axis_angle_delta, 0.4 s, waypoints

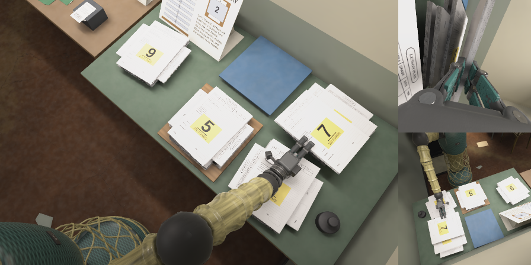R 1033 -426 137, 99 -6 -14, 14 -1 99, 11. Base. Camera 568 -405 1160, 22 28 -93, 67 -74 -7

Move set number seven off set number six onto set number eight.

position: 0.3 0.0 -2.5; rotation: -0.43 0.52 -0.74 0.6; gripper: 2.3
